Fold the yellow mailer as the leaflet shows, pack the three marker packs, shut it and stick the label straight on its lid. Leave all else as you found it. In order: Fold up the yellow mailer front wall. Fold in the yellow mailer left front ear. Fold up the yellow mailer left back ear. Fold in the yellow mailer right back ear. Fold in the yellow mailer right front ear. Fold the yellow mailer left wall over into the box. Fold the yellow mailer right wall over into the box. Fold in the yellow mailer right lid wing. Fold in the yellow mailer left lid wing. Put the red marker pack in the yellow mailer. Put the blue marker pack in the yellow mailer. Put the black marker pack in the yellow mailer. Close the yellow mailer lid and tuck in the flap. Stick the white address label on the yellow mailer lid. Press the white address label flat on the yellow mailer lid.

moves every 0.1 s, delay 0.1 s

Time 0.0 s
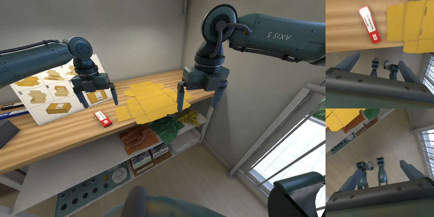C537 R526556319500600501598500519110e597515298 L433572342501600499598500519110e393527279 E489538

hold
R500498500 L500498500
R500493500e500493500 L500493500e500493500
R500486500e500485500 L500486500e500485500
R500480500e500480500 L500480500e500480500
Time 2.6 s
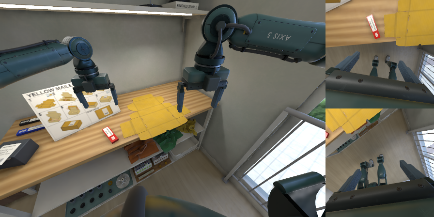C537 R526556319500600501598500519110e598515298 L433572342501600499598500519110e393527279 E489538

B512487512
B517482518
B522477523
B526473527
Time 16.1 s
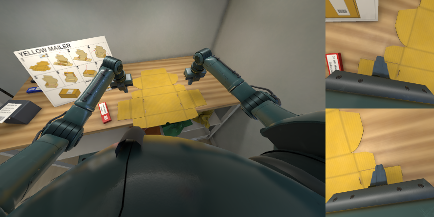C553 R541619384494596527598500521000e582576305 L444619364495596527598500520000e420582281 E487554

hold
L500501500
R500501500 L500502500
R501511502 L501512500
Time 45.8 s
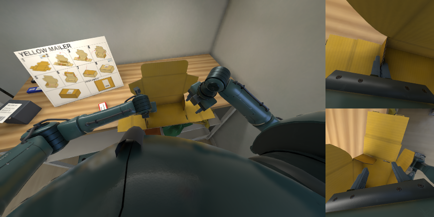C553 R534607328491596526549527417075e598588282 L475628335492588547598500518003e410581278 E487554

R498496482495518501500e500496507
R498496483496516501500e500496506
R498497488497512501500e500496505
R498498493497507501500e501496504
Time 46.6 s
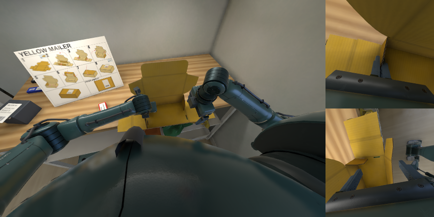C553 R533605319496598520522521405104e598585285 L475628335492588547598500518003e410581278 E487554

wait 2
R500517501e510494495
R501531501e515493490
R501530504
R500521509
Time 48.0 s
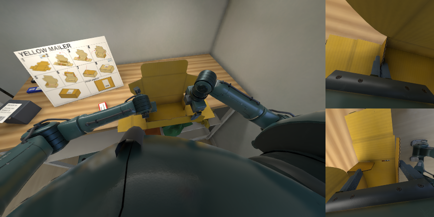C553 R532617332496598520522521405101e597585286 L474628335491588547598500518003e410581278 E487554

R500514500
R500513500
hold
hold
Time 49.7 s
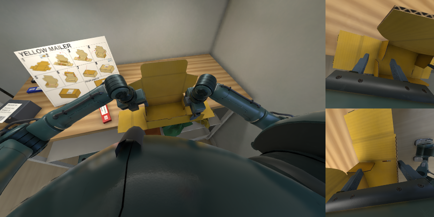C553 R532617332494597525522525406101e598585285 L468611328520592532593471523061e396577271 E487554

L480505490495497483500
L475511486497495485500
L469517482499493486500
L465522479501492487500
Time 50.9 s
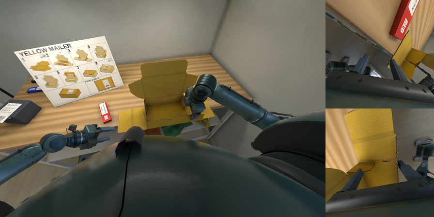C553 R532617332494597525522525406101e599585285 L431640304555570546554428544061e371570218 E487554

L528511506
L524487507500503500500
L515470506501506499500
L513463508502508497500
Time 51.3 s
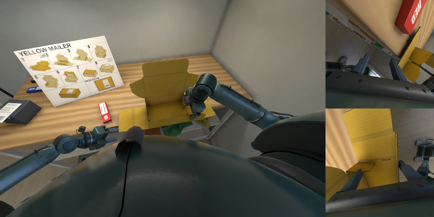C553 R532617333495597525521526406102e598585285 L441634306559568544554427541060e372574221 E487554

L514463510502510497510
L517464511502509498500
L521466510501507498500
L526471510500506498500
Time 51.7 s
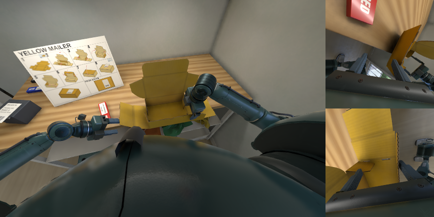C553 R532617333495597525521526406103e598585285 L448619310566565538556424532070e372573226 E487554

L530476510500506499500
L532480510500507501500
L534484510499508502500
L535491509497510504503
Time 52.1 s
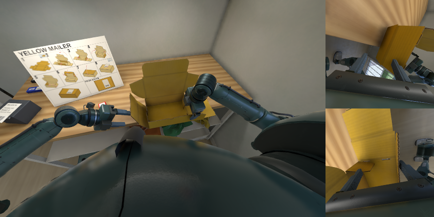C553 R532617333495597525521526406103e598585285 L461611314569566531560424527069e377578238 E487554

L537497509495512506503
L538502509493512508500
R498512494494498500507 L536504508493510510500
R500507497496499499510 L527506505493509513496e527495544
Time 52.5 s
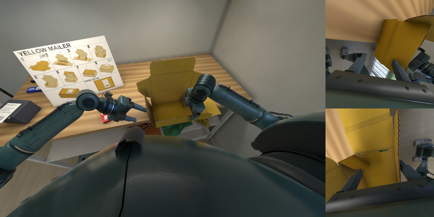C553 R532618332495597523522524405102e598586285 L476610317565575513572434521072e388581257 E487554

R500506497497500499500 L522508504492508515500
R501506499497500500491 L516509504491506516500
R501506499497500500500 L510510502490504516497
L506512500490502516500
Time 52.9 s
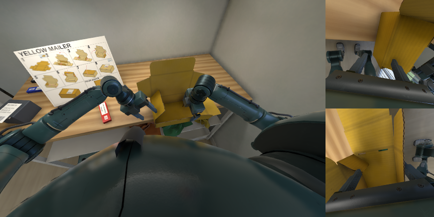C553 R532619333495597524521524405102e598586285 L484613318545589495588457521066e399577273 E487554

L503514499490502517497
L500516498489503517500
L499518497488503515494
L499521497487504515500
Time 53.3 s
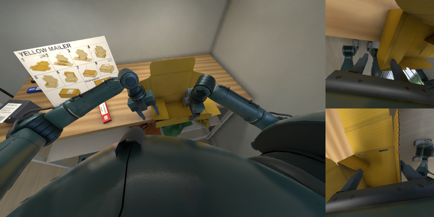C553 R532619333495597524521524405102e598586285 L484617318526595482595478522058e410573283 E487554

L496520497488504515494
L494519497489503512500
L493518496490503508491
R501505498 L491517496491502505500
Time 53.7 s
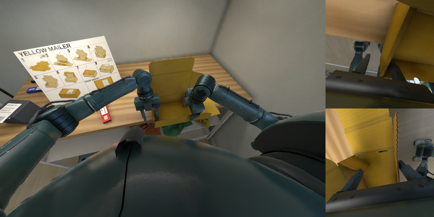C553 R531619332495597523522524405101e598586285 L484624317509593465598497517046e420572288 E487554

R502504499497500499500 L491515496492501503488
R501502500498501499500 L491511496494500501500
R501500500500501500500 L489509496496500501487
R500499500 L490505497
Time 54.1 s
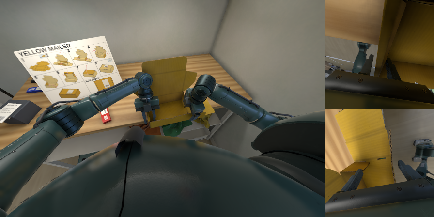C553 R532618332495597524522525405101e598586285 L481626316508591459599499517030e422573287 E487554

R500498500500500500500 L492503498499499501490
R500499500 L492502498499500501490
L492502497499500501490
L494502498499500502490
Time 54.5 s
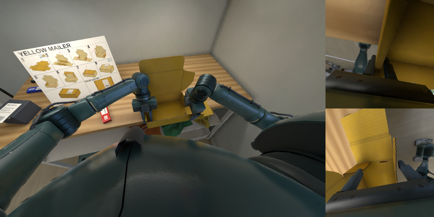C553 R532617332495597525522525406101e598585285 L479626315509591459598498518021e419573286 E487554

L496503499499501502490
L498503499500501502490
hold
hold
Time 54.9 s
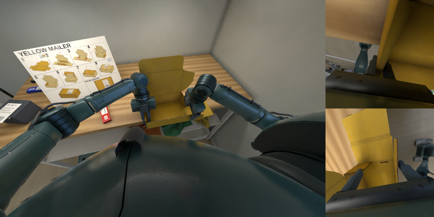C553 R532617332495597525522525406101e598585285 L478626315508591459598499518017e419573286 E487554

hold
L499503499499501501492
L499504499
L500504499500501501493
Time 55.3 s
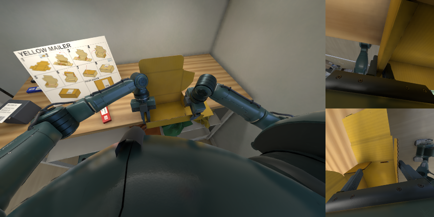C553 R532617332495597525522525406101e599585285 L478626315508591458598499518013e419573286 E487554

L500505499500501501494
L500505499500501501495
L500505499499501501495
L500505499499501500495
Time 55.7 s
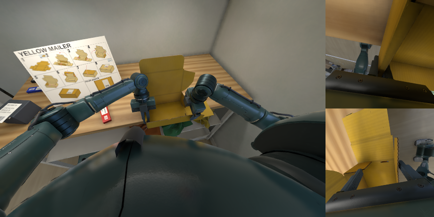C553 R532617332495597525522525406101e599585285 L477626315508591458598500518009e419573286 E487554

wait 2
L500510497495501499504
L499515494490501498500
L499519493487502498504
L498520493488501499500
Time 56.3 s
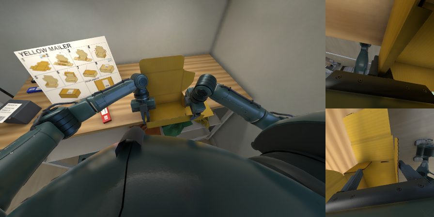C553 R532617332495597525521525406101e598585285 L478628315509587452598499518010e421574287 E487554

L498520493488501498500
hold
hold
R500485502498499500503 L498517496492501499490
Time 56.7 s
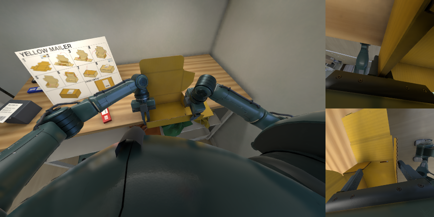C553 R532618332495597525522525406101e598586286 L478628315510587452598499518010e421574288 E487554

R500471502497497499500e498490515 L499514498496500499500
R502473502498491499500e502486513 L500512499497500500500
R504483500498486499460e510483507 L500510500498500500500
R505492499499483500460e513485501 L501510500498500499500
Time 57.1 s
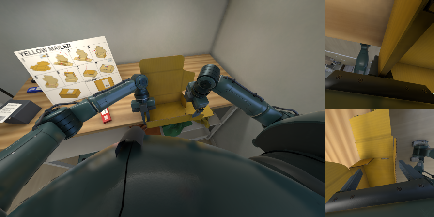C553 R532608332494597522531522407104e600580290 L478628315509588453598500519010e421574287 E487554

R504497499500482500460e513488497
R504499499500482500460
R505500499501481500460
R505501498501481500460
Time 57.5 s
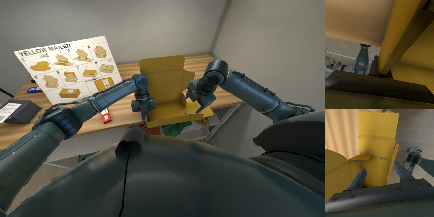C553 R534606331489597519555522419070e605575288 L478628315509588454598500519010e421574287 E487554

R505501497500481500460
R505500498500482500460
R505500498501482500460
R506500498501481500462
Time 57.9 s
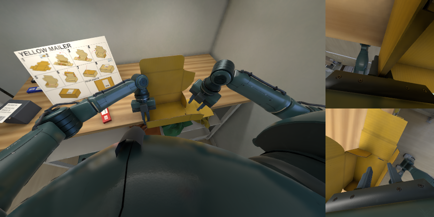C553 R537605329484597517575523438034e610571285 L478628315509588454598500519009e421574287 E487554

R506501498501481500500
R505501498500481500500
R505501497500481500500
R505500497501481500500
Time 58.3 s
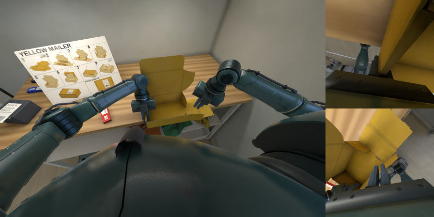C553 R539605328479597513590524463000e614567283 L478628315509588454598500519009e421574287 E487554

R506500497501482500500
R505501497500481500500
R505501497500481500500
R505501497501481500500
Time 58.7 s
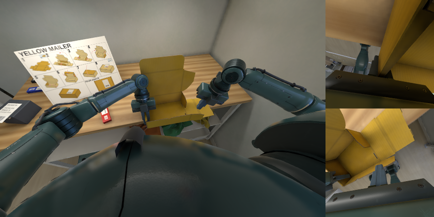C553 R541605326477597508597524490000e616564281 L478628315509588454598500519009e421574287 E487554

R505501496501482500500
R506502492500483500500
R508506488500486500500
R507518483500492500500
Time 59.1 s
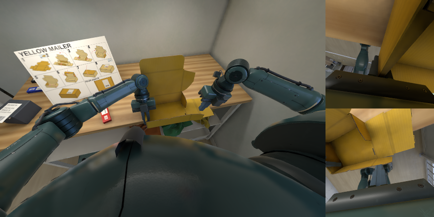C553 R544605322475597503596524516000e619560278 L478628315509588454598500519009e421574287 E487554

R505530481
R503537493
R500538508499500501500
R497526523498500502500
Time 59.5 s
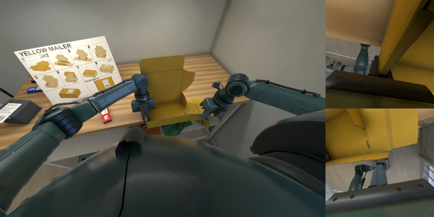C553 R546618318475597502595524520000e620562274 L478628315509588454598500519009e421574287 E487554

R495512530497500503500
R490503531497500505500
R483501528496500506500
R475501522495500504500
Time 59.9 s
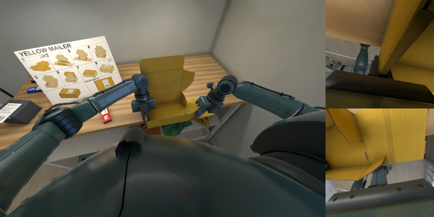C553 R542623329469595498593531519000e613571280 L478628315509588454598500520010e421574287 E487554

R470501514494500502500
R468500505493500499500
R469500497492500495500
R470501488491500493500
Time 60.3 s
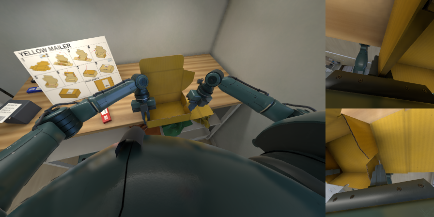C553 R529623333468594488593533516000e600579290 L478628315509588454598500520009e421574287 E487554

R474501482491500493500
R483501485494500494500
R491501490496499496500
R497500495
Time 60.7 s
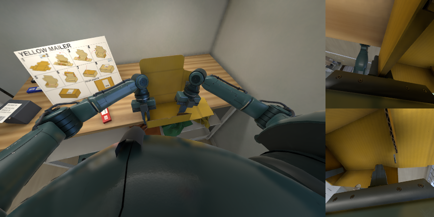C553 R520623327478595478596526513000e592582295 L478628315509588454598500519009e421574287 E487554

R500501499499500500500
R500501500
hold
R502501503500500501500
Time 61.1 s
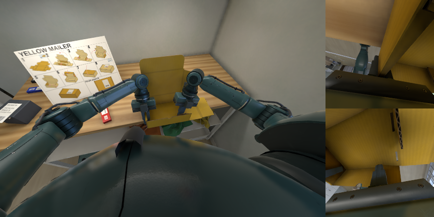C553 R519623326478595477596525513000e592582295 L478628315509588454598500519009e421574287 E487554

R512501515504501504500
R523501526508501507500
R534498525509501509500
R539495519509503511500
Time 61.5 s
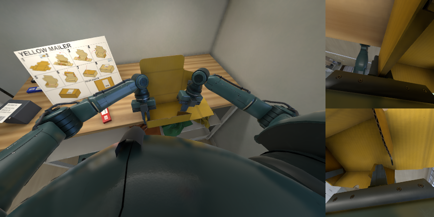C553 R529623334469594486593533515000e600579290 L478628315509588454598500519009e421574287 E487554

R534493510506507513500
R527493503502510514540
R524494500500511514540
R527496500500511513540
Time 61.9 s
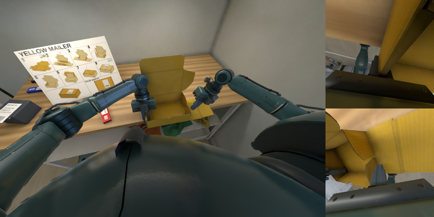C553 R541620336452588496587548507005e614571278 L478628315509588454598500519009e421574287 E487554

R535504500501512511540
R544513500501514509540e524465473
R547518500501514508533
R548519500501514508500
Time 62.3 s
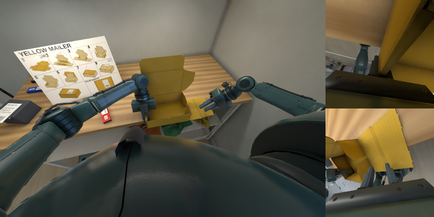C553 R560623336438578509577563491045e624557266 L478628315509588454598500519009e421574287 E487554

R548520499501514508500
R551526499500513506500
R538536499500509505500 L497509498
R516538498501505503500
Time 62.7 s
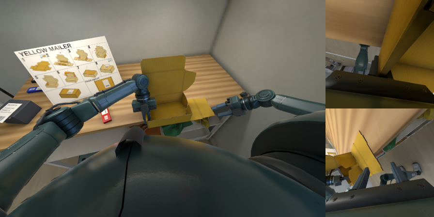C553 R578631336433571522568571479060e626556259 L478628315509588454598500518010e421574287 E487554

R489529496500502501500
R472513495
R474491497500498500500
R481472499500494502500
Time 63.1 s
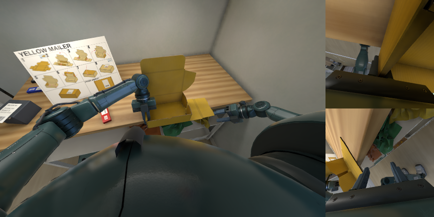C553 R574639334432569524566572478057e624562258 L477628316508588454598501518010e420574287 E487554

R480464500500491503500
R482464503500490503500e503483510
R480465503500491504500e502485510
R477466502500492503510
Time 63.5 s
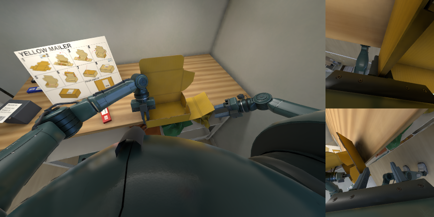C553 R566623335426565515564576487060e626554262 L477628316509588454598500520009e421574287 E487554

R472471500500493501500
R468475499500494500507
R466479497500493500500
R465483497499492499500
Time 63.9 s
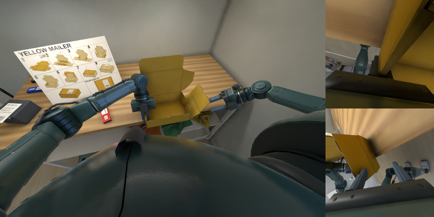C553 R555612334425565509565576493071e626554265 L477628316509588454598500520009e421574287 E487554

R464489496498490497500
R464496495497488494500
R466501495497487490500
R469503496498488488496
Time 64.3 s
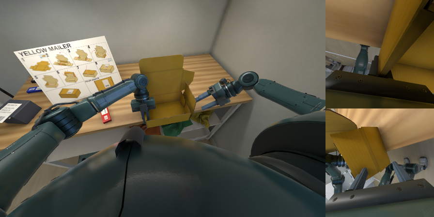C553 R539608332429570495570571502072e618566274 L477628316509588454598500520009e421574287 E487554

R473505496498490486500
R476507496498492484500
R483508497498494483500
R490509498497496483500
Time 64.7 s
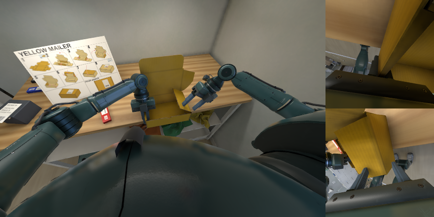C553 R528610330448584483584554511067e607573287 L477628316509588454598500519009e421574287 E487554

R494510498497497482500
R496511499496497482495
R499512499496497482500
R501514499495497482495
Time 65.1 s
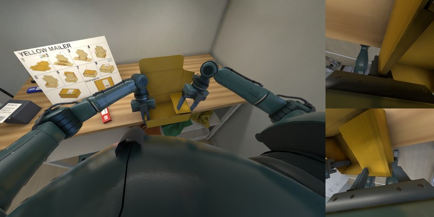C553 R525614329473593477594530513063e597575297 L477628316509588454598500519009e421574287 E487554

R502515499494496482500e476500519
R502516500494496484494e480493519
R504516500494496487500e484490517
R504516499494497491490e489492512
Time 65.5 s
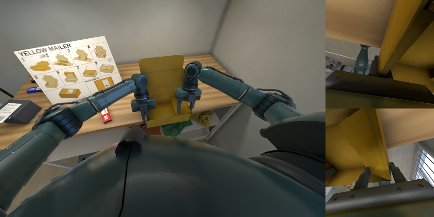C553 R526620329499595468598507517052e588573305 L477628316509588454598500519009e421574287 E487554

R506514499494498494492e493494508
R506510499495499497489e496496504
R507507500496500498500e500496502
R507504501497500499480e502495502
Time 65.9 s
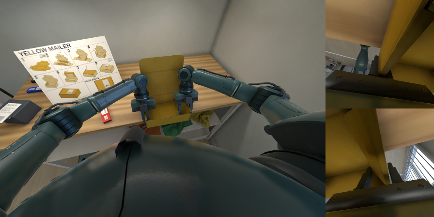C553 R528625328508592461598500519045e586571307 L477628316509588454598500519009e421574287 E487554

R507502502
R506500502499500500464
R506499502
R507499502
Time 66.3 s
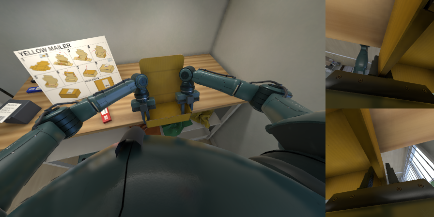C553 R530625328508591458598501519027e587569307 L478628316509588454598499519009e421574287 E487554

R507500502
hold
hold
hold
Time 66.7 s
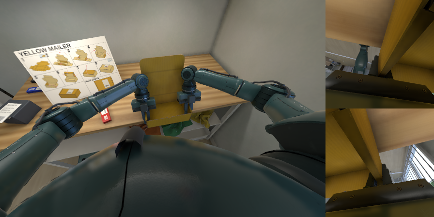C553 R532625329507591458598501519013e588569307 L478628316509588454598499519009e421574287 E487554

hold
R502506499496501498496
R503512497491500497500e490501505
R504517495488500496500e487500507
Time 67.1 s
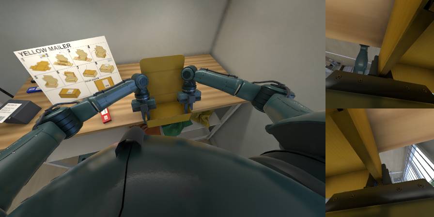C553 R532625329508588453598501519012e586569308 L478628316510588454598499519009e421574287 E487554

R504520494489501496500e488500506
R505520494489501497500e489504504
hold
hold
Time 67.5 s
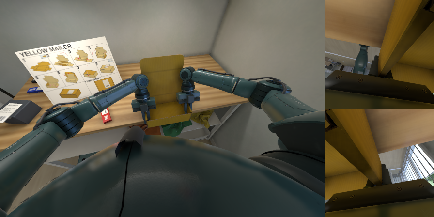C553 R532626329509587451598501519012e585567310 L478628317510588454598499519009e422574288 E487554

R505519494490501497504
hold
R505518493488501496500
R506517491486501496500e487506504
R506516489484501495500e486504505
R507516488483501495500e485505505
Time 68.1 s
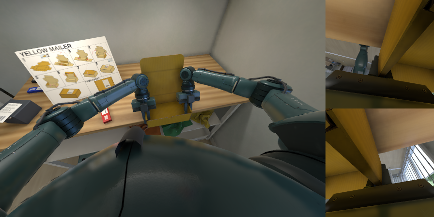C553 R532626329509587451598501520012e586565311 L478628317510588454598499519009e422574288 E487554

R507516488483501495500
hold
hold
R507516488482501495500
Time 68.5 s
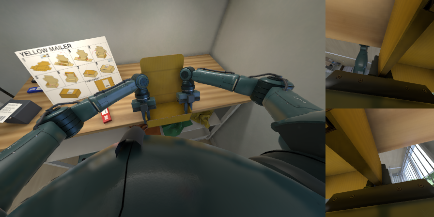C553 R532626329509586450598501520012e585564311 L478628317510588454598499519009e422574288 E487554

R507517488481501495500e482509505
R507518488480501495500e480508506
R507518488480501494500e480510505
Re480512504
